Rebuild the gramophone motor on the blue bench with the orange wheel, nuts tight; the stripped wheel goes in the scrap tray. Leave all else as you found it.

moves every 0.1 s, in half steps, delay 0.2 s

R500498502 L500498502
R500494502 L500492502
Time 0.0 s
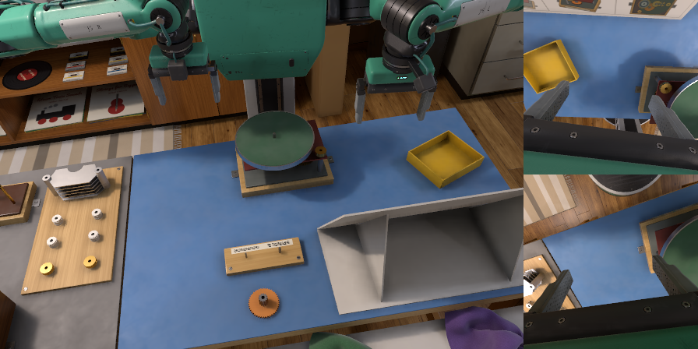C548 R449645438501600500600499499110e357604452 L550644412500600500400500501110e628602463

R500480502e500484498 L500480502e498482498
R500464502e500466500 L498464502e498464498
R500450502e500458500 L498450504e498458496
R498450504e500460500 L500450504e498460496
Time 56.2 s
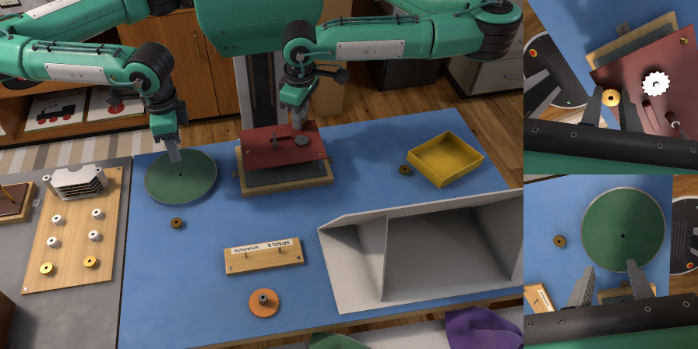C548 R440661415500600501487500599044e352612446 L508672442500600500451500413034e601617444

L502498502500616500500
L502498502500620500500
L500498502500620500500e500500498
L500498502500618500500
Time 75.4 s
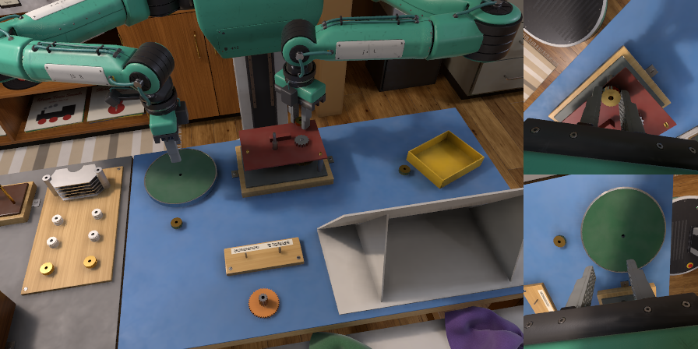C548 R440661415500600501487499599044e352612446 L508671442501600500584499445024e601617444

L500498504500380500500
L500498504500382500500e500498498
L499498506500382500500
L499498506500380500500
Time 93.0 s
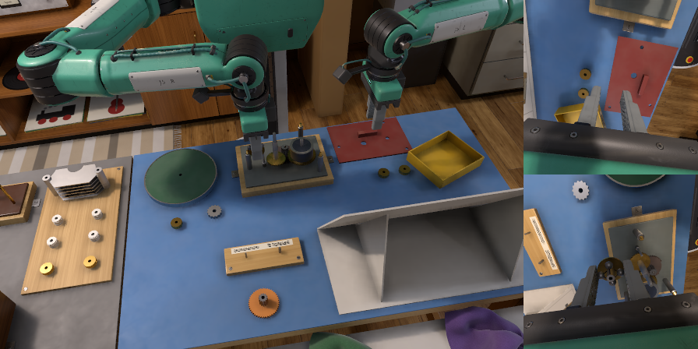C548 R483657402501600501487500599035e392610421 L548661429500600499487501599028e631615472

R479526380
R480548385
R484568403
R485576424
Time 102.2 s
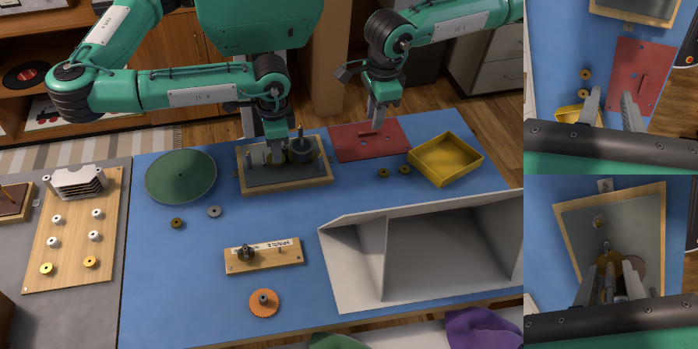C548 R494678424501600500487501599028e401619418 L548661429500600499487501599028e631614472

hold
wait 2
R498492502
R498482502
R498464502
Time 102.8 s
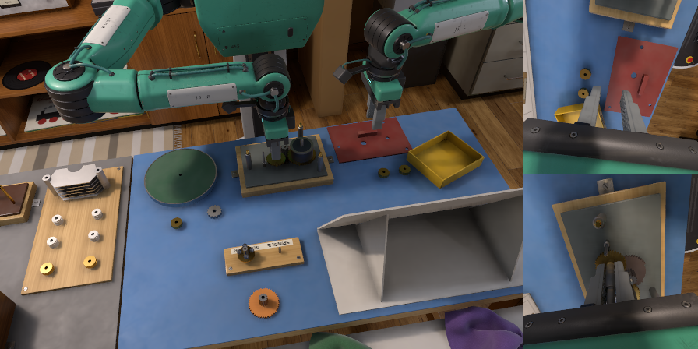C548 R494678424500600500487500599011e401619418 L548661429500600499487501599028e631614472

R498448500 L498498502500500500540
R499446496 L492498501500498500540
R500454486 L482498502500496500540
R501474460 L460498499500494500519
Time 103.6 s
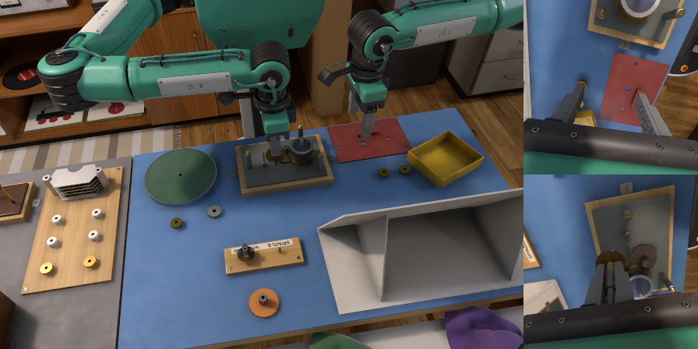C548 R494665413500600500487500599011e400612418 L537661429500600500480500598070e625614465

R501498381 L394500497500482500500e416492429
R502498383e539498493 L418506498498486502500
R504498388498500500500e545494494 L444514499498490502500
R504498404 L469528502
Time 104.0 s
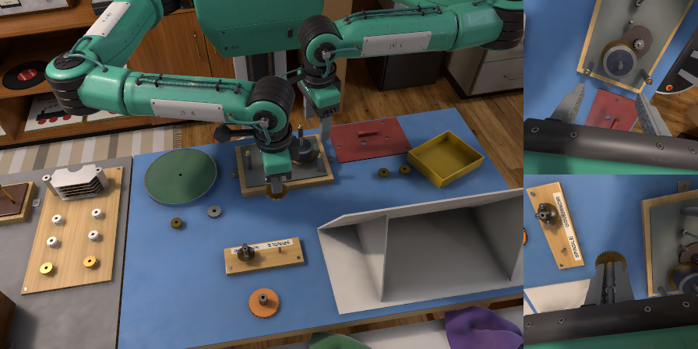C548 R494665383501600500487500599011e407613417 L512662427500600499466501594070e604613446

R503502426 L490540503
R501512456 L500530502
R500524482 L500516502500500500500
R499522496
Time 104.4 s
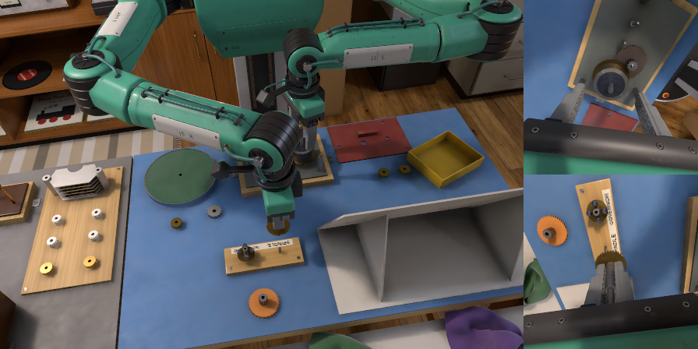C548 R494665367501600500487500599011e413613416 L508669427500600499464501593070e600616443

R500514500
hold
hold
hold
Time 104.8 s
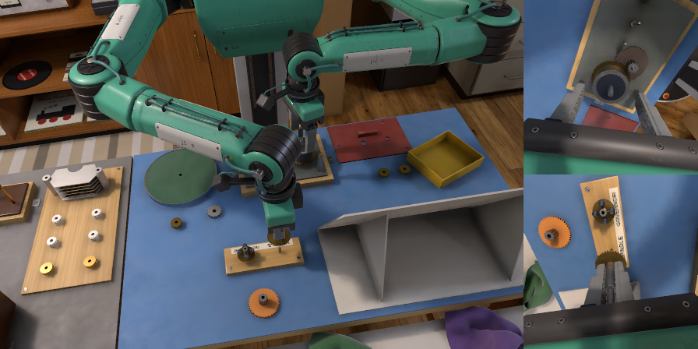C548 R494670365501600499487501599011e415615416 L508670427500600499464500593070e600617443

hold
R500502504
R500508504
R498518504
R498524502
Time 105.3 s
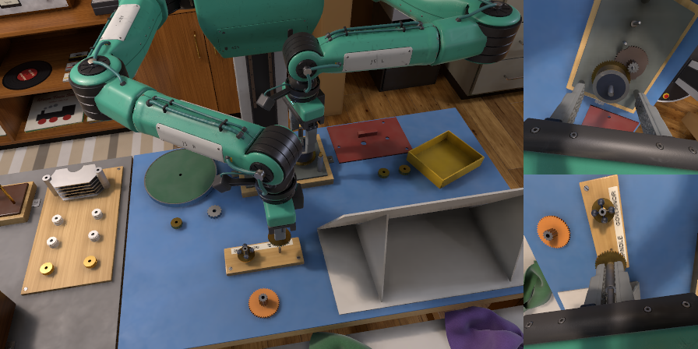C548 R495671366501600499487501599011e415616416 L508670427500600499464500593070e600617443

R498526502
R500520502500500500500
R500510502
R500502502
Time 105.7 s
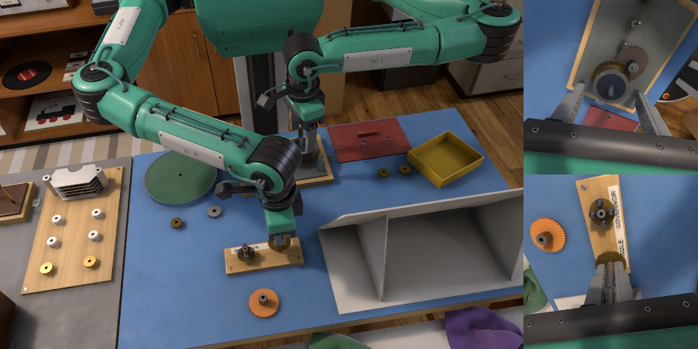C548 R494676366501600499487501599011e415619416 L508670427500600499464500593070e600617443

hold
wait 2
R500502504 L500504502
R500508504 L498512502
R500514502 L498526502
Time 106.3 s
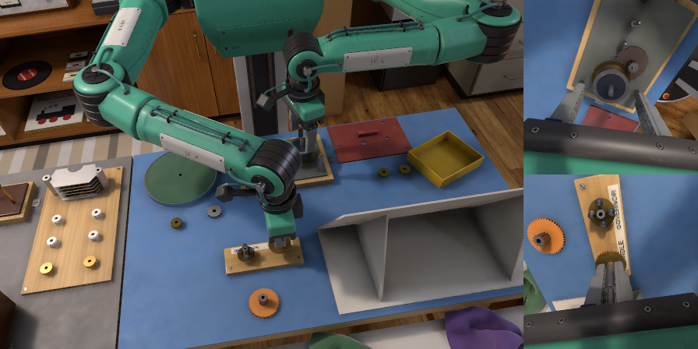C548 R494677366501600500487500599011e415620416 L508670427500600499464500593070e600617443

R500516502e506506501 L500536502
R500512502e508502499 L500536504500500498500
R500506502 L500530502
L500520502500500500500
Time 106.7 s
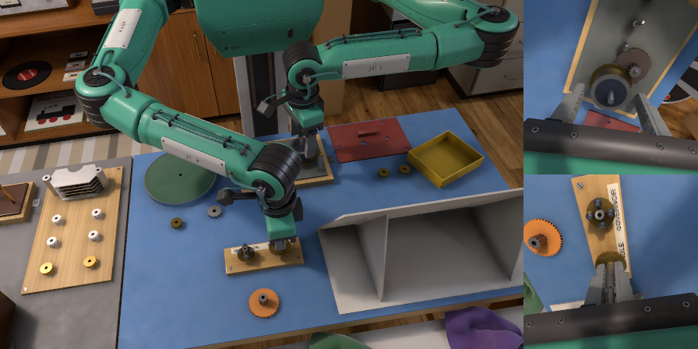C548 R495681366501600500487500599011e415620416 L508676427500600499464500593070e600621443

L500506500
hold
hold
L498498502500500500460
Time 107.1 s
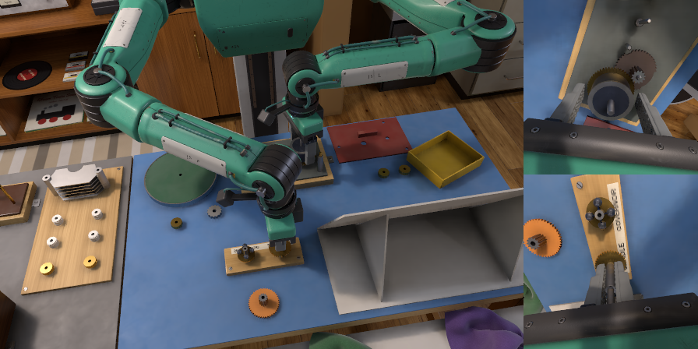C548 R495681366501600500487501599011e415620416 L508680427500600500464501593070e600623444

L500498502500500500460
L500498502500500500460
L500498502500500500490
L500498502500500500490
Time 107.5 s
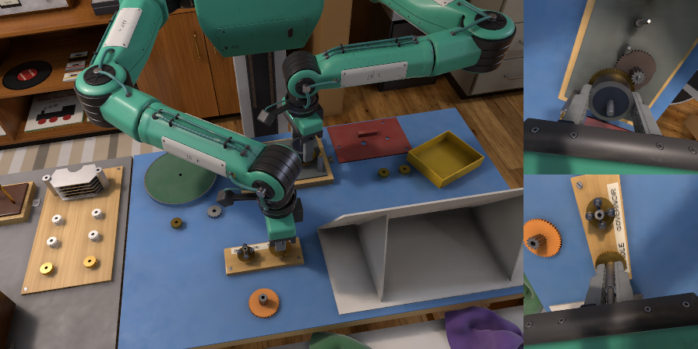C548 R495681366501600500487501599011e415621416 L508680427500600500464501593052e600623444

L500498502500500500490
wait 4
R500506502500500500521 L500494502
L500486502
R500500502 L500466502
R500484504 L500446502
R498466504 L500430502
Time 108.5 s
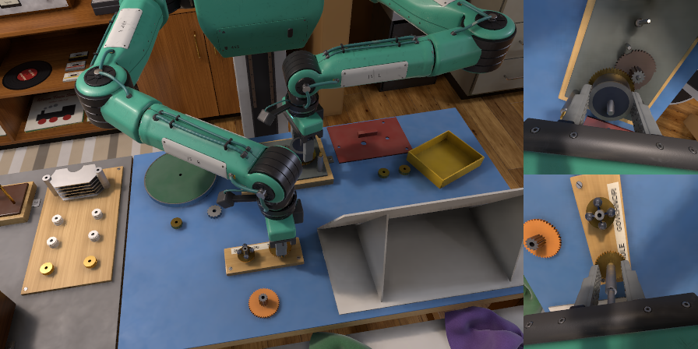C548 R495682366501600500487500599032e415621416 L508679427500600500464500593052e600622444

R498450502 L500424502
R500432502 L502438500
R500422502 L509452495
R500424502e506462501 L528472485
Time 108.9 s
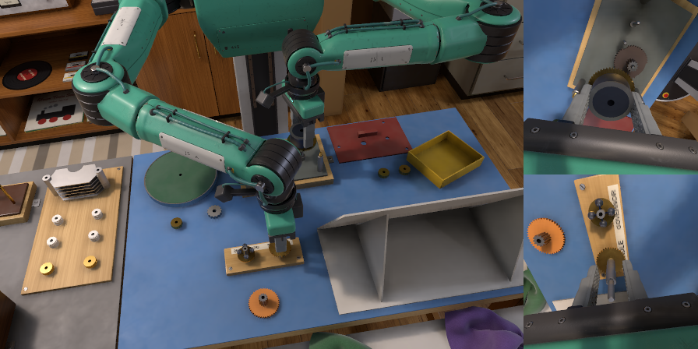C548 R494675366501600500487501599032e415618416 L508666427500600500464500593052e600616443

R498436500500500500503e510466499 L550488474
R495456489 L573502463
R491480475 L589510453
R482498451 L595528449e557516545
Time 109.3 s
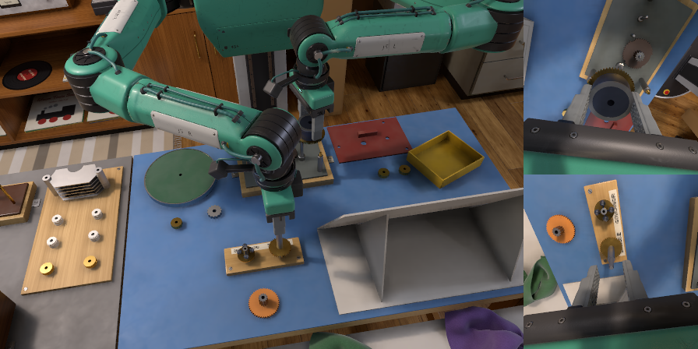C548 R494660365501600499487501599036e415610416 L514660424500600500464500593052e604613446

R472512432 L593548451e547520542
R467534425 L578566459e536532537
R469554428500500500500 L556574471e523538525
R475564444 L532576484e510534513
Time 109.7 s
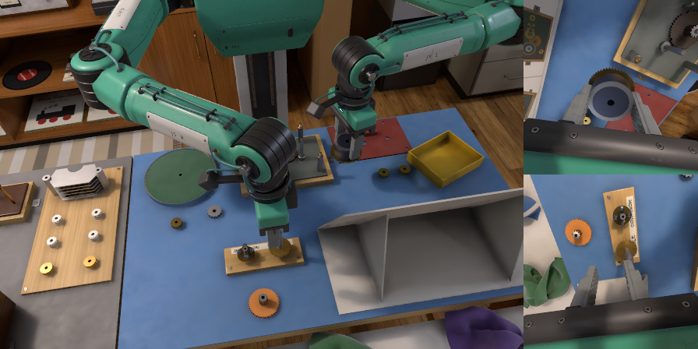C548 R491659355501600500487500599035e418610416 L534667412500600500464500593052e617616456

R484572470 L513572496e498538502
R492558487 L502556498e496530500
R496544498 L496540501e494520497
R496524503 L498522504e493512495
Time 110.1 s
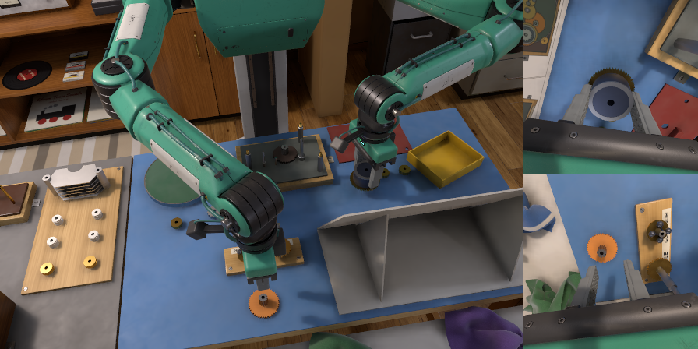C548 R486672343501600500487500599035e425617415 L542684407500600500464500593052e620624460

R498512504 L498508504e495504495
hold
hold
hold
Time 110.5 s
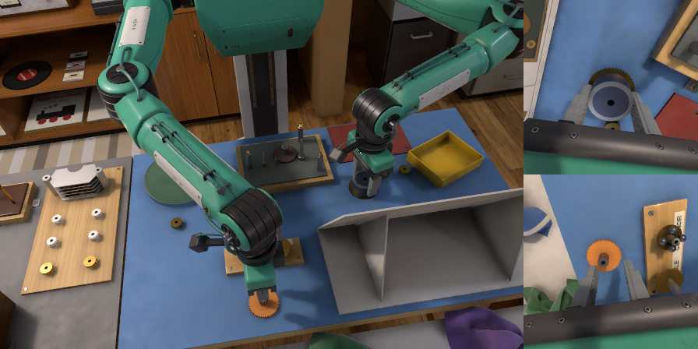C548 R485679342501600500487500599035e426620415 L542689407500600499464501593052e620626460

R499502496 L500506502500500500518
R497510492
R499526490 L498498502
R499534492 L498482502
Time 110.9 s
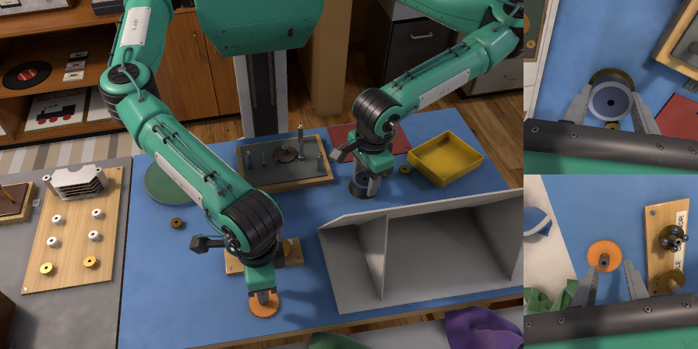C548 R485680341501600500487501599035e428621416 L542690407500600499464500593069e620627460

R498534498 L498460502
R498524502 L498438504500500500464
R498514504 L489420507
R498504504500500500465 L478414511500504498500
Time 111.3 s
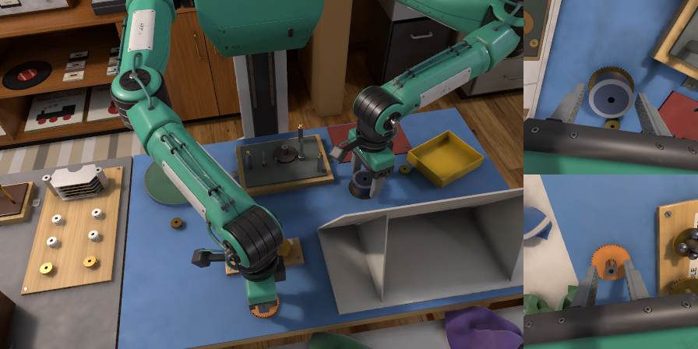C548 R486686339501600500487500599035e431624416 L542687407500600499464500593070e620625460

R498500504 L453416524500508498500
L427426537500510500500e466464464
L405450551500514500500e453474456
L392474557500518500500e440486448
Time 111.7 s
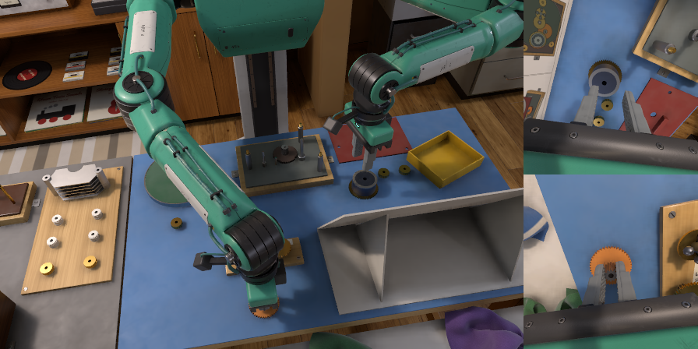C548 R486688339501600500487500599015e431625416 L537669410500600499466501594034e618618457

L386490558502518500500e427498443
L388500559502518500500e420502444
L403514552500516500500e425510452
L424528541500512500500e440514464
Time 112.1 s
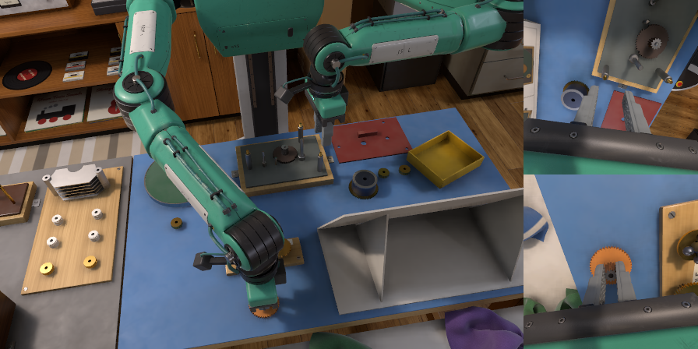C548 R486688339501600500487500599015e431625416 L516662422500600499478501597034e605614447

L452540526
L476546515500504502500
L493534507
L500518502
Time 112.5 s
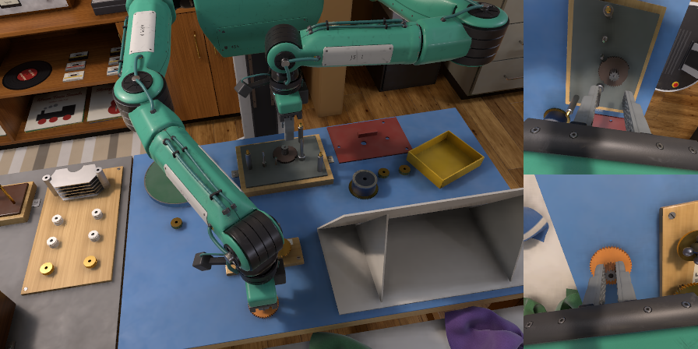C548 R485688339501600500487500599015e431625416 L499668431501600499486501599034e592616439

L500506502
hold
hold
hold
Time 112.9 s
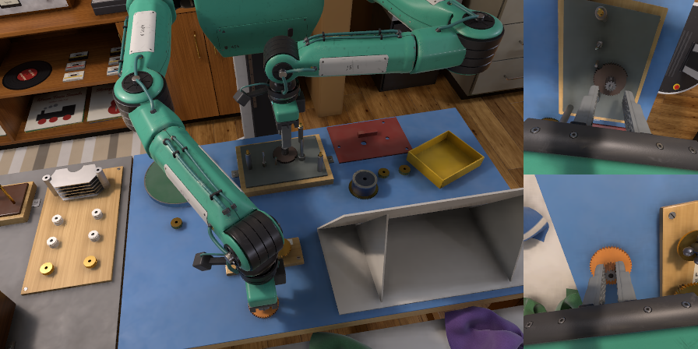C548 R485688339501600500487500599015e431625416 L498673432500600499487501599034e591620439

L500504500
L500512500
L500526500
L500536502502500498500
L500536502
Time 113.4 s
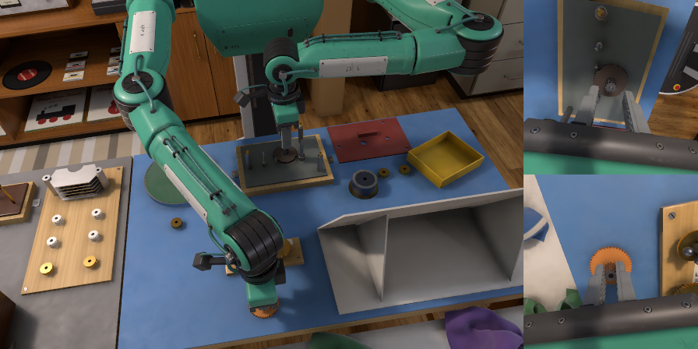C548 R485688339501600500487500599015e431625416 L498675431500600499487501599034e591621439

L498528502
L498518502
L500508502
hold
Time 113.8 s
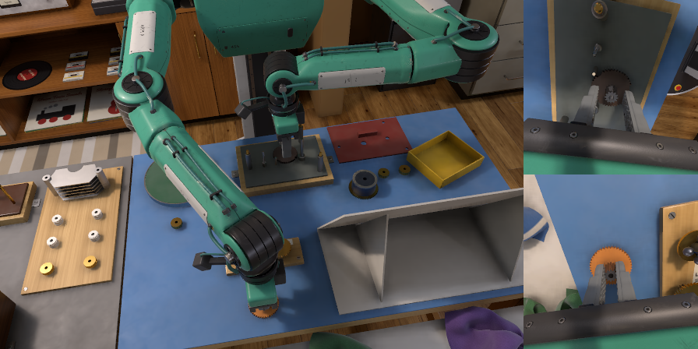C548 R485688339501600500487500599015e431625416 L498682431501600500487500599034e591625439

hold
L500498502498500500466
hold
L500498502500500500500
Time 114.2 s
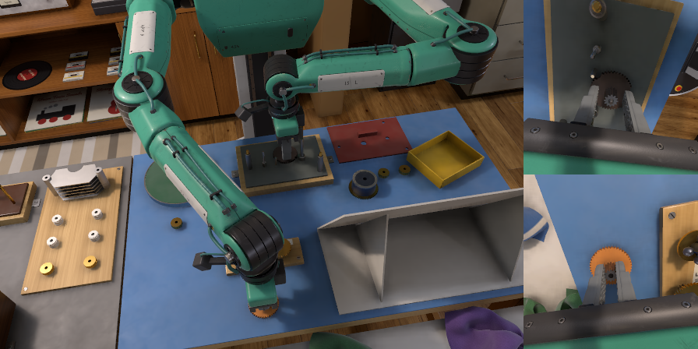C548 R485688339501600500487500599015e431625416 L498683431501600500487500599034e591625439

hold
hold
hold
R500494504 L500494502
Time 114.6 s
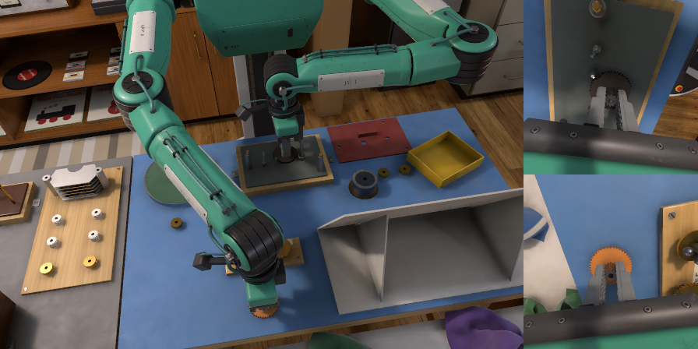C548 R485688339501600500487500599015e431625416 L498683431501600500488500599015e591625439

R500486504 L500484502
R498464502 L500462502
R498446504 L500440502
R499428508 L500422502
R502416516 L506416501
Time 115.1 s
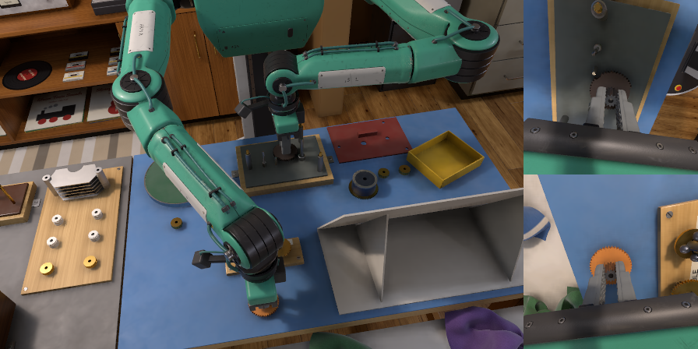C548 R485685339501600500487500599015e431624416 L498680431501600500488500599015e591623439

R504412537 L522428501
R508414562 L544446501
R513418588e441448503 L577468497e573478541
R515426607 L603488497
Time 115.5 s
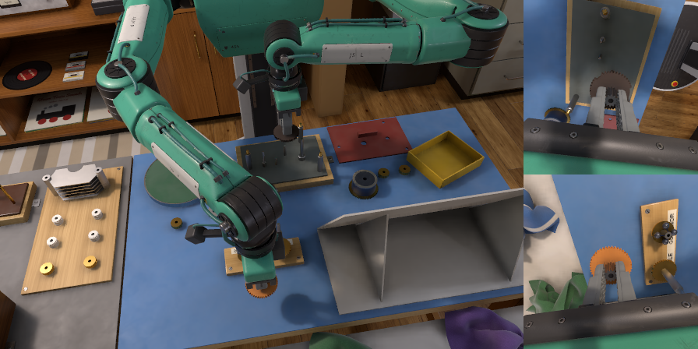C548 R486669343501600499487501599015e425616415 L500663431501600500488500599015e593615439

R515446619502502500500 L621496497
R519470621 L626498495
R517488619502500500500e465494506 L626498493
R515496619e473494505 L626498495
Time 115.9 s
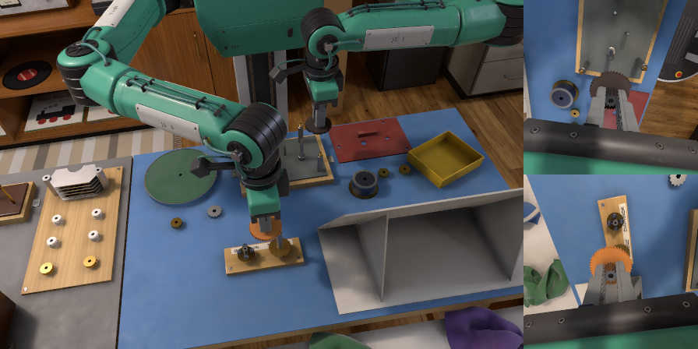C548 R489654364501600499488501599015e411607417 L521659430500600500488500599015e611613451

R515498621 L626498495
R517498623 L626500495
R517500621 L626500495
R517506621e500498500 L626502495e547500589
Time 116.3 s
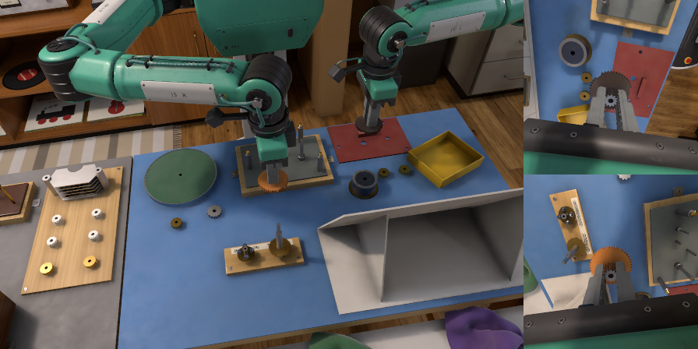C548 R493652390500600499488501599015e404606418 L549659428500600500488500599015e630614472

R515524619 L624512495e538498585
R514542613 L617528496
R512558594500500498500 L601550496
R509566572 L581566496
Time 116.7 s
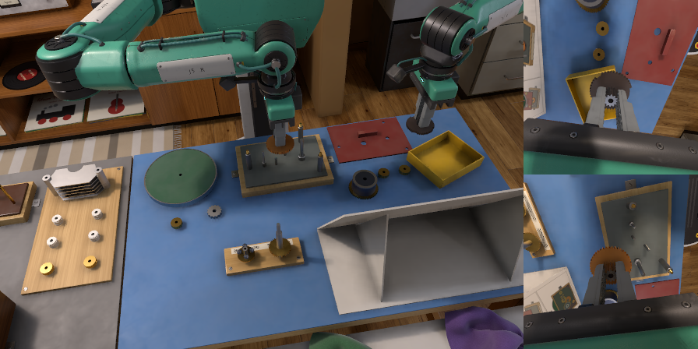C548 R498656418500600499488501599015e405607418 L580662426500600500488500599015e643616497

R505562545 L549564498
R499548522 L520552500
R497528510 L504532500
R498512504 L500514500
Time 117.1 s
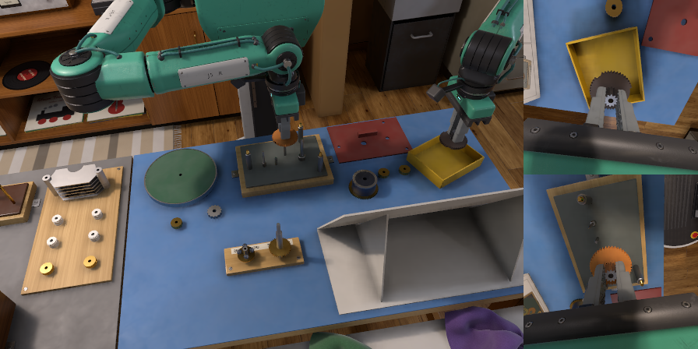C548 R500669431501600499488501599015e407614417 L595675424500600500488500599015e645619504

hold
hold
R498498502
hold
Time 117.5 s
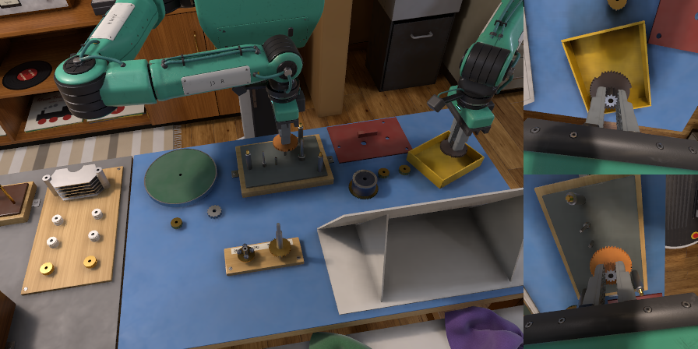C548 R500672432501600500488500599015e407616417 L596679424501600500488500599015e645620504

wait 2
L496498501
L494498501
hold
L498496502
hold
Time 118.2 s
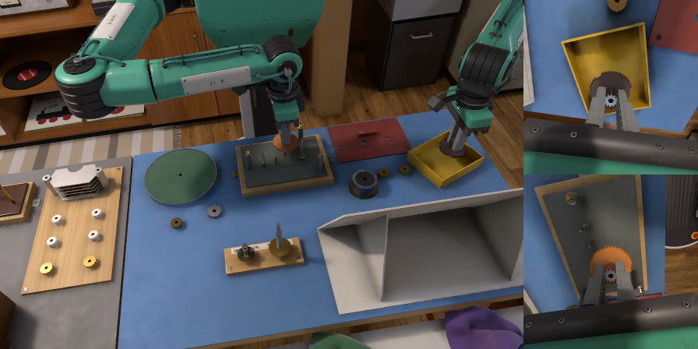C548 R500672432501600500488500599015e407616417 L595679424501600500487500599015e645620503

hold
L490504499
L484512498
L484526498
L486540498
L492542499
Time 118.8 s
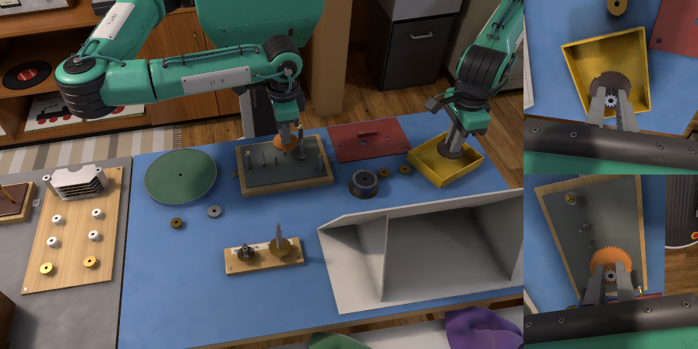C548 R500672431501600500488500599015e407616417 L593681424501600500488500599015e644621502

L496534500
L498522502
L498508502
R498500500
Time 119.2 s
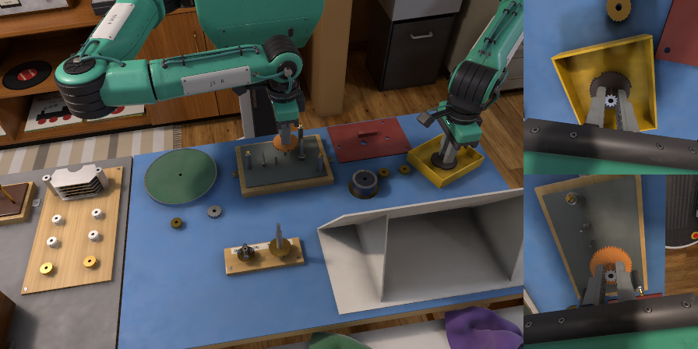C548 R500672432501600500488500599015e407615417 L592689423501600500488500599015e644623500

R498500500
hold
hold
R498502500
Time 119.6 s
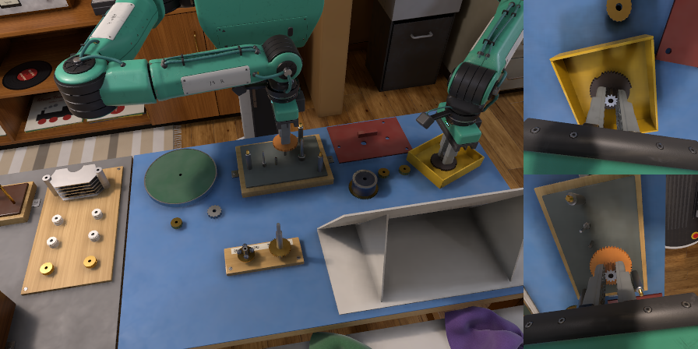C548 R499672432501600500488501599015e407616417 L592689423501600500487500599015e644623500

R496508501502500500500
R498512502
R498514500
hold
R498502502
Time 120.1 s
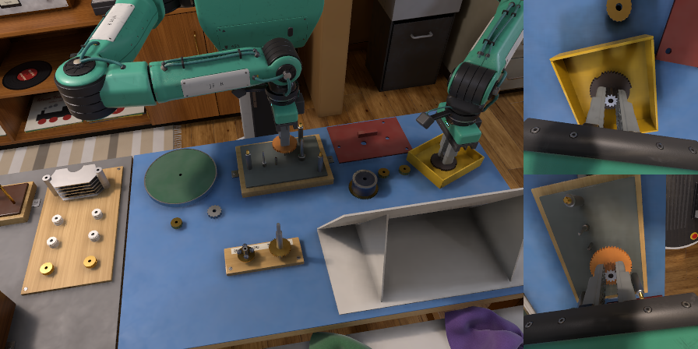C548 R499674432501600501488500599015e407617417 L592689423501600500488500599015e644623500

hold
hold
hold
R500504502 L498510504500500500519
R500510502 L498508504
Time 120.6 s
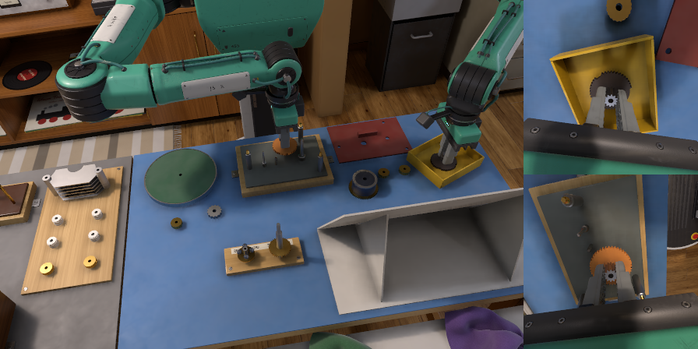C548 R499675432501600500488500599015e407618417 L592689423501600500487500599015e644623500

R498518502 L500500502
R498526502 L500486502
R498528502 L498466502e502486500
R498522502 L496450501500500500536e500478496
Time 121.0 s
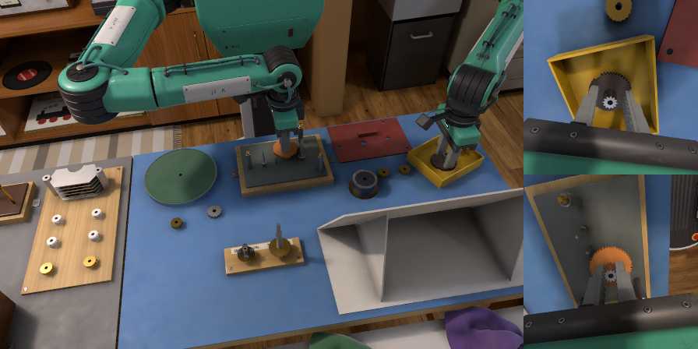C548 R499679431501600501488499599015e407619417 L592690423500600500488500599034e644624501

R498514502 L492446499e500484496
R498508502 L484452498500498500500
L465468490500494500500
L442484481500492500500
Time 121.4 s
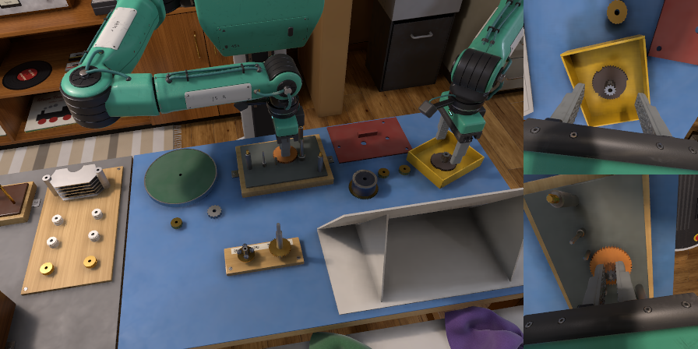C548 R499683431501600500488500599015e407622417 L591680423500600500487500599070e644620501

L417496472500490500500
L401498468500486500500
L392498464500484500500e452504401
L390498464500484500500e444502400
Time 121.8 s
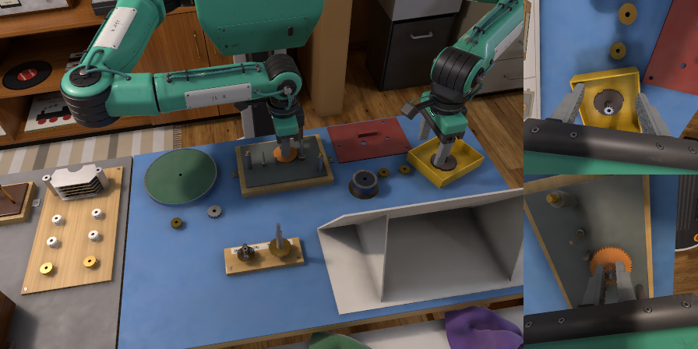C548 R499683431501600500488500599015e407622417 L577677419500600500480500598070e641621491

L392498464500486500500e443506408
L399498467500486500500e440506416
L417498474500488500500
L438498480498492500500
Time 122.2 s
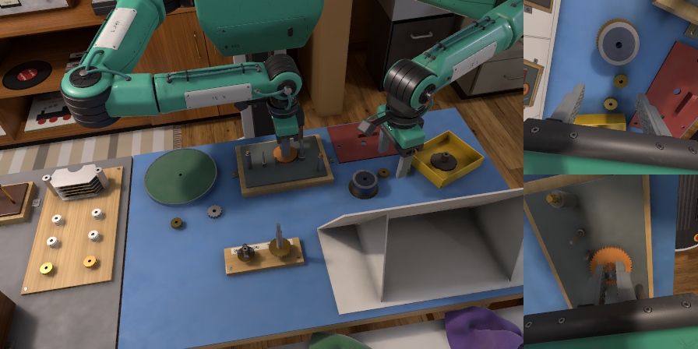C548 R499683431501600500488500599015e407622417 L554677411501600500469500595070e629622470

L463502489498496500500
L482504496
L496508500
L500510502
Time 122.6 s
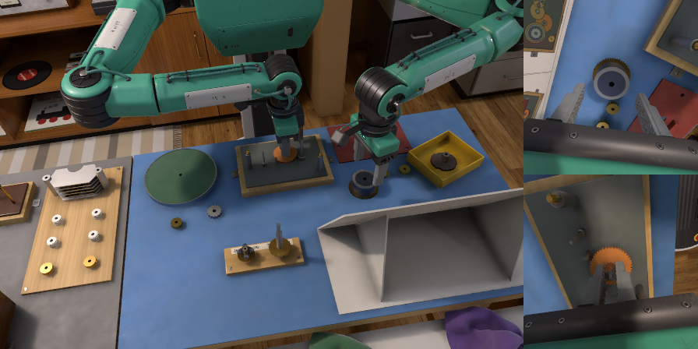C548 R499683431501600500488500599015e407622417 L542678407501600500464500593070e620623460

hold
L498500502
hold
hold
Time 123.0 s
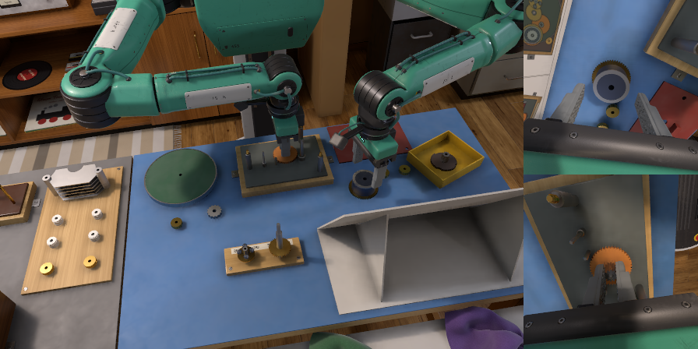C548 R499683431501600500488500599015e407622417 L542679407501600500464501593070e620624459

R498506502500500500521 L498504502500498500500
R498504502 L498512502
R500496502 L498526502
R500482502 L498536502
R498460502 L500536504
